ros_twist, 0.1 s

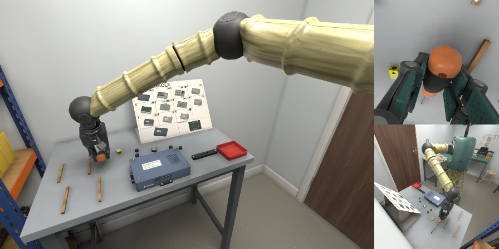R 957 -112 59, 32 -16 -94, 43 90 -1, 31. Base. Camera 329 110 472, 57 -70 -44, -77 -63 1

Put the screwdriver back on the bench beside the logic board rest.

twist: {linear: {x: -0.008, y: 0.010, z: -0.077}, angular: {x: 0.20, y: 0.35, z: -0.01}}
gripper: {position: 0.027}
cmd_vel: {linear: {x: 0.000, y: 0.000}, angular: {z: 0.00}}
